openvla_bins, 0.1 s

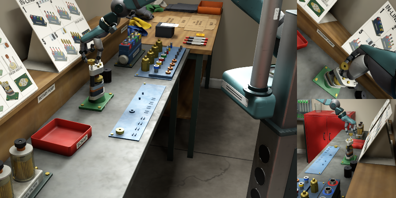R -218 -149 1419, -3 90 43, -98 -11 15, 13, tips 15 27 124, 16 67 125, 7 45 63. Base. Camera 1472, 3 -91 -42

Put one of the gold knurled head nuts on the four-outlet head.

128 130 129 129 128 129 0 128 128 128 128 128 128 128 128 128 128 128 128
